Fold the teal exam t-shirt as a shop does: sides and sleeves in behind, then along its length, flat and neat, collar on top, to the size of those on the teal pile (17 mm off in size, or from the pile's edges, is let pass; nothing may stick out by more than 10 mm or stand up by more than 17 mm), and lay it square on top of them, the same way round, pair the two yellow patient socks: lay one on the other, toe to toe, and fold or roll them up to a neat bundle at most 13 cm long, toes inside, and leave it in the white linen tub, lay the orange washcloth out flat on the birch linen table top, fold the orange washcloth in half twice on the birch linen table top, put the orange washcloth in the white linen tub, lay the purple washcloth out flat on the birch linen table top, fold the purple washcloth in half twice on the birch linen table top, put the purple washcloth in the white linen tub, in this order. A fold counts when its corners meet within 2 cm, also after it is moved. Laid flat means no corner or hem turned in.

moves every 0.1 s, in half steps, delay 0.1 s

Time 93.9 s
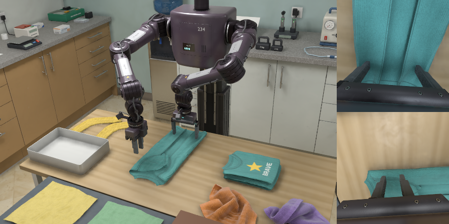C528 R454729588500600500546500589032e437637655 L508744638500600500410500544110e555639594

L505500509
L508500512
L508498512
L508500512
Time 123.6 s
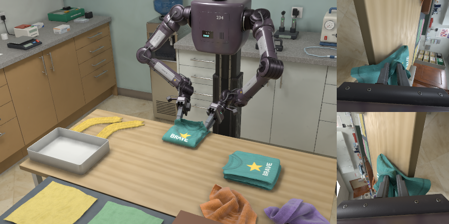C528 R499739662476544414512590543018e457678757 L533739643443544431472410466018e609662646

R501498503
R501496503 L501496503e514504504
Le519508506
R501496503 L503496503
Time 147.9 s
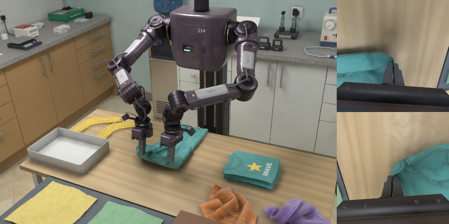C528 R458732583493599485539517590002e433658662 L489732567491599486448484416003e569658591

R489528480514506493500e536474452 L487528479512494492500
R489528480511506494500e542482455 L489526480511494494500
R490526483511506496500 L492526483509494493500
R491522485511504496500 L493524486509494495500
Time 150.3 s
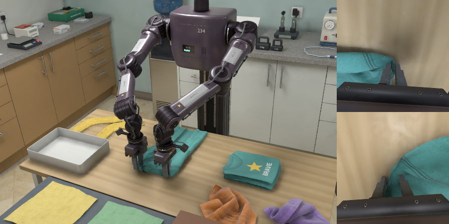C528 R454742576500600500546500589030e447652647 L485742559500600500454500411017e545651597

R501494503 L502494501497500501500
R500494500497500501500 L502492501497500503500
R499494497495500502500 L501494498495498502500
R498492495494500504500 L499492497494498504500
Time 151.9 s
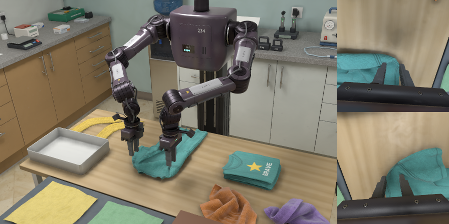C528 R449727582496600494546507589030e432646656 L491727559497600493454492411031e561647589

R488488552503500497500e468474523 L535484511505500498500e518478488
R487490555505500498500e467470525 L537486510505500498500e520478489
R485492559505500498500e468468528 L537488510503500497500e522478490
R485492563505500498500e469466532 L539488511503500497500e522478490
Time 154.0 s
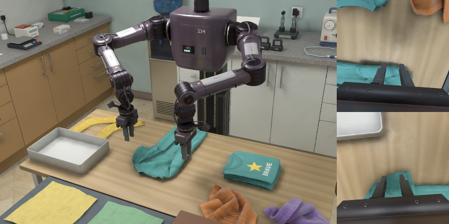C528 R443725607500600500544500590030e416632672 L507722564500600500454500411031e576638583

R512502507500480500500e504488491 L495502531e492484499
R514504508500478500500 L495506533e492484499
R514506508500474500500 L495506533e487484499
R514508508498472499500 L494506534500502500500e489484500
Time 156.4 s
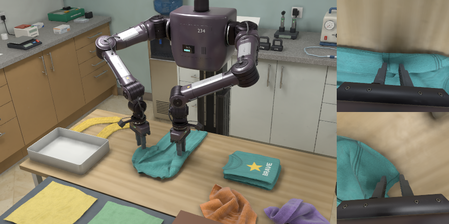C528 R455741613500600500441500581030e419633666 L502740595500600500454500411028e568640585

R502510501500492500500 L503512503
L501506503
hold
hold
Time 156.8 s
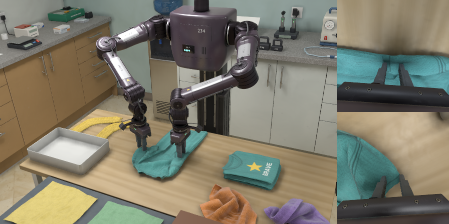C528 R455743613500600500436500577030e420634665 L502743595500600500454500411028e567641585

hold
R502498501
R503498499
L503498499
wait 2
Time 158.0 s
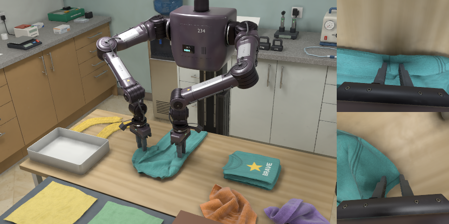C528 R455744613500600500436500577030e420634665 L502743595500600500454500411028e568641585

R501502503
R501504503
L501500503
R502502501 L501502503
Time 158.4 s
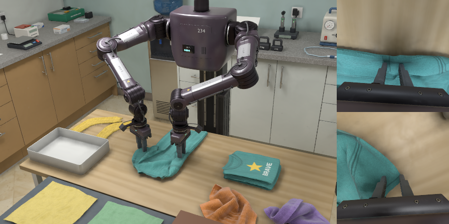C528 R455745613500600500436500577030e420635665 L502743595500600500454500411028e567641585

R502502501
hold
R502502501 L502502501
hold
hold
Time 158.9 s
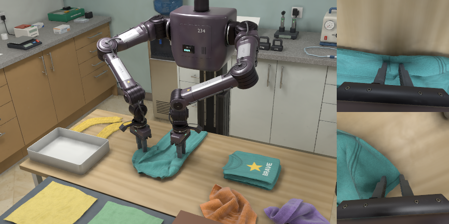C528 R455745613500600500436500577030e421635665 L502743595500600500454500411028e567642585

hold
L502500501500500500495
hold
hold
L502502501500500500495
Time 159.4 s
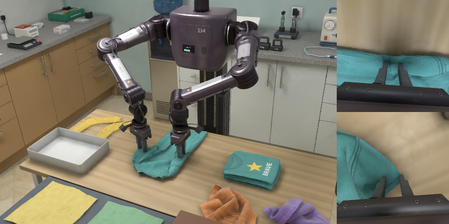C528 R455745613500600500436500577030e421635665 L502743595500600500454500411023e567642585

L502502501500500500495
L502500501500500500495
L502500501500500500495
L501500503500500500495
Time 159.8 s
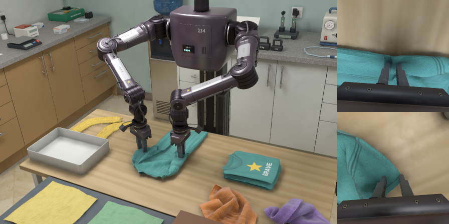C528 R455745613500600500436500577030e421635665 L502744595500600500454500411013e567642585

L501502503500500500496
L502502501500500500497
L502500501500500500497
hold
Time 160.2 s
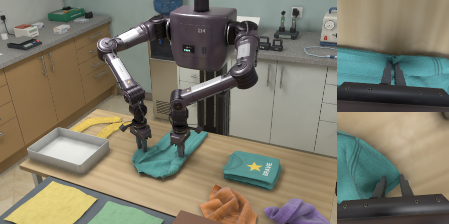C528 R455745613500600500436500577030e421635665 L502744595500600500454500411006e567642585

hold
hold
L504502502500500500497
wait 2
L502500501500500500504
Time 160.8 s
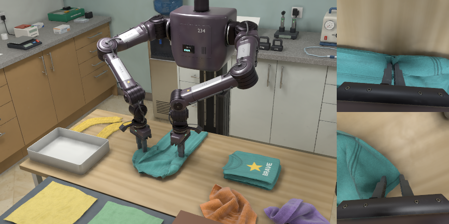C528 R455745613500600500436500577030e421635665 L502744595500600500454500411005e567642585

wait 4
L501502503500500500504
hold
hold
hold
L502494501
L502488501
L502484501499498502500
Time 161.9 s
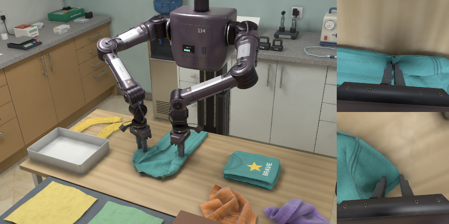C528 R455745613500600500436500577030e421635665 L502743595501600500454500411005e567642585

L501482498499496502500
L501478498500496500500
L499476497502496501500
R501502503 L497474497500490500500
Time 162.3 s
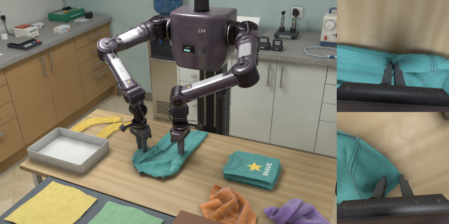C528 R455745613500600500436500577030e421635665 L502739595500600500456500410005e568640585

L498474495500484500500
L496474494500482500500
L495474491500480500500
L493472491500480500500e490478498
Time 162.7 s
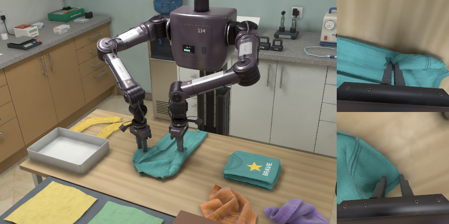C528 R455745613500600500436500577030e421635665 L501733593500600500467500406005e569638584

L491474490500482500500e488468497
L491476490500484500500e487478499
L492478488500484500500e489484500
L494480489500486500500e489484500
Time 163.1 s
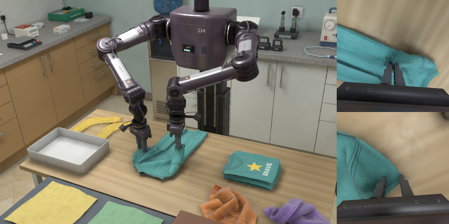C528 R455745613500600500436500577030e421635665 L498728590500600500480500402005e567633584

L495484491500490500500e491488500
L498490495500494500500e497496501
Le497500501
hold
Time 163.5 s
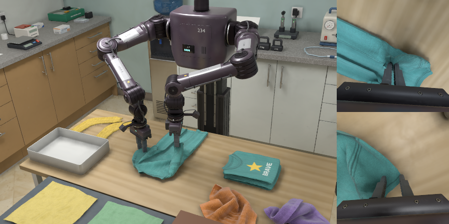C528 R455745613500600500436500577030e421635665 L497725588500600500487500401005e566631584

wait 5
R501504503
hold
hold
hold
R501506503
hold
hold
hold
R501504503500500500495
R502504501
R503506499
R505504498
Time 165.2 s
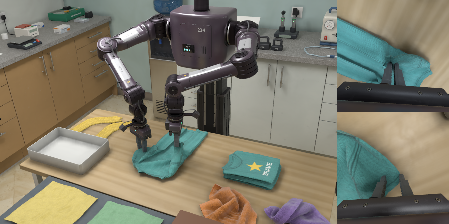C528 R455745613500600500436500577030e421635665 L497725588500600500486500401005e566631584

R505504498
R505504498500500500495
R506504496
R506506496500500500495
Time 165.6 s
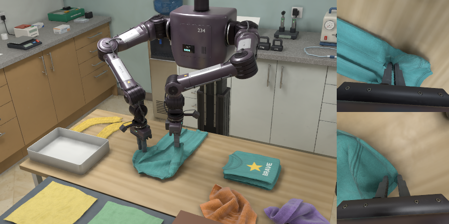C528 R456745612500600500436500577020e421636664 L497725588500600500486500401005e566631584

R507506499
R507504499500500500495
R505504498
R505506498500500500497
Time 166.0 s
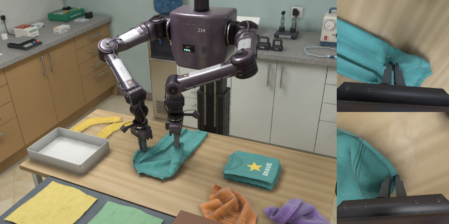C528 R456745611500600500436500577011e422636663 L497725588500600500486500401005e566631584

hold
R504504502500500500497
hold
hold
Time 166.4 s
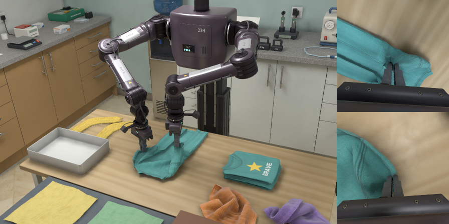C528 R457745610500600500436500577003e422636662 L497725588500600500486500401005e566631584

hold
hold
R501500503496500498504 L496498500500494500500
R500494504495500496500 L492498499500488500500
R498488504493500495500 L488500497500484500500
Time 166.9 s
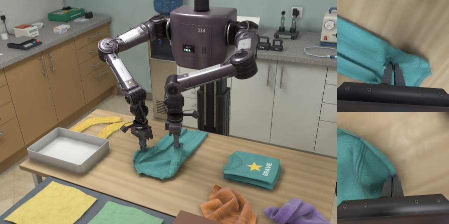C528 R457745610501600499436501577003e422636663 L497725588500600500488500401005e566631584

R497484501492500494500 L488500497500482500500
R497482501492500494500 L487500499500480500500
R498480499491500492500 L486502498499480502500e479492504
R498480499491500492500 L484504497499478502500e476486505
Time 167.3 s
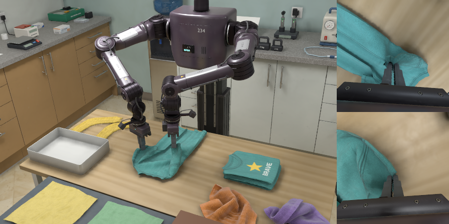C528 R456742611506600493436509577003e418634668 L493726587500600500503500400005e563632584

R496480498490500493500 L481504498500476500500e473496508
R499480497490500493500 L480504500500476500500
R499480497489500491500 L483508499500476500500
R500480496491500492500 L483510499498476499500
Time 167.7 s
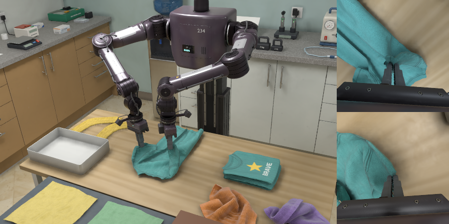C528 R455738610512598485437519576003e414633675 L489727587500600500521500402005e558631586

R501480494491498492500 L482514501495478498500
R501482494492496492500 L482518501494480499500
R500484496492496492500 L484522502494482499500
R502484495492496494500 L486526503495482498500
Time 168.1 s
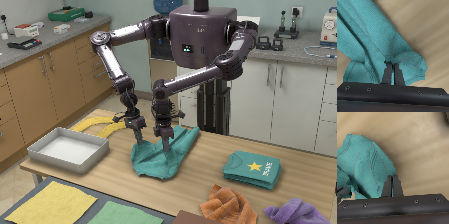C528 R454734608518596479437528573003e411632681 L484731586501600497537497407005e553634588

R502484495492498494500 L486526503495482498500
R501486494493498495500 L485526504496484500500
R501486492493498495500 L488526503496486500500
R503488493493498495500 L492524503496486498500
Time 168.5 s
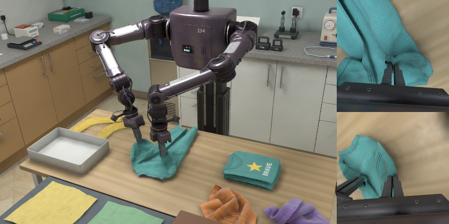C528 R454731607523594474437534570003e410631685 L480737587503600494548493413005e547638592

R502490495495498496500 L492520503498488499500
L497510503
L501502503
hold
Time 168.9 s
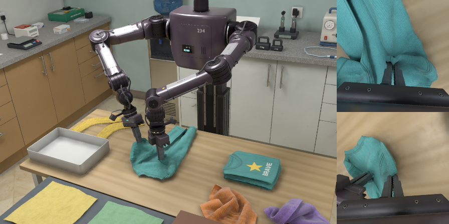C528 R454729606525593472438538568003e409631686 L479741587504600493554492416005e543641595

hold
hold
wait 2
L512490503500504500500
L520480504502510501500
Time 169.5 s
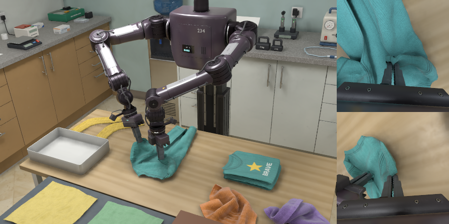C528 R454730606525593472438538568003e409631686 L479741587504600493554492416005e543641595

L527474503504514502500
L531472505505516502500
L533470505505518502500
L534470506505520502500
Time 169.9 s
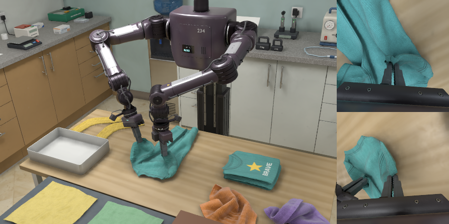C528 R454730606525593472438538568003e409631686 L483736588503600495545494411005e550638590

L537472505505522502500e537476481
L540474504505522502500
L542476503504524500500
L542478503503526499500
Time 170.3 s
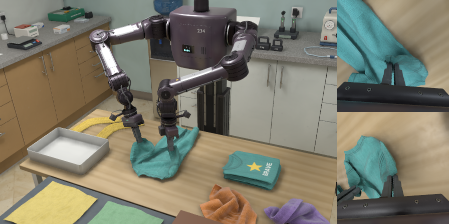C528 R454730606525593472438538568003e409631686 L491730589500600499530499405005e559633586

L540478502500526500500
L542480503500526500500
L543484501500526500500
L541488496500524500500
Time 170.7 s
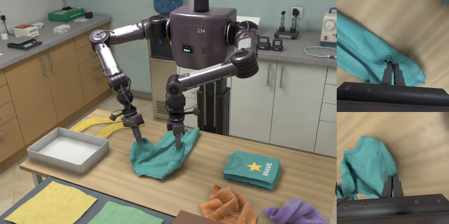C528 R454730606525593472438538568003e409631686 L500725589500600500510500401005e568629583

L540494493500524500500
L538498493501524498500
L536502492500524500500
L534504491500522500500
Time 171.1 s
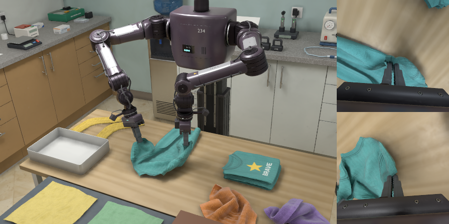C528 R454730606525593472438538568003e409631686 L508724588500600500492500400005e576627582

L534504491500520500500e522490499
L533506490500518500500
L526506490500516500500
L521506492500514500500
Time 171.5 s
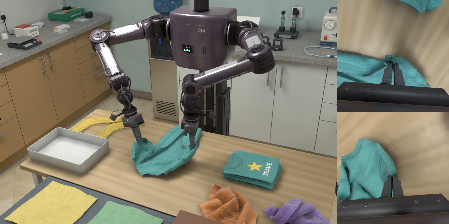C528 R454730606525593472437538568003e409631686 L515725585500600500476500403005e582625582

L515504496
hold
hold
hold
